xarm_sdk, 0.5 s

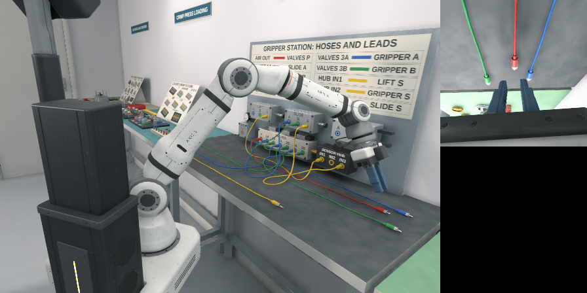R 292 -621 77, -25 -42 -87, 86 -51 -1, 21. Base. Camera -528 -422 408, 90 32 -30, 34 -94 2
arm.set_servo_cartesian([292.1, -621.2, 77.1, -179.5, 29.4, 59.9])
arm.set_gripper_position(161)
base.move(0.0, 0.0, 0.0)

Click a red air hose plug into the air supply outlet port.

arm.set_servo_cartesian([290.7, -628.1, 41.2, -179.5, 29.6, 55.5])
